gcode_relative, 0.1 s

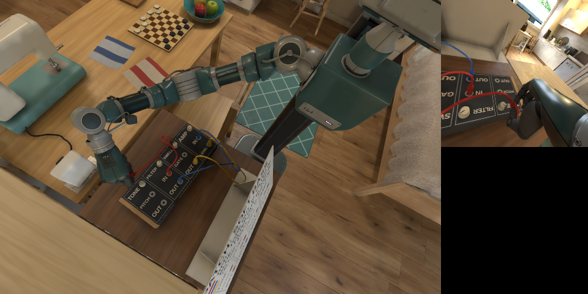R 591 -377 103, -3 20 -98, 60 79 14, 3, tips 18 33 106, 18 58 108, 7 45 63, -10 43 56, -22 42 50. Base. Camera 616 -125 796, -38 -10 -92, -55 83 13

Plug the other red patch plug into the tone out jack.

G91 G1 X0.5 Y12.2 Z3.0 A2.4 B2.9 C-1.2 S0.1
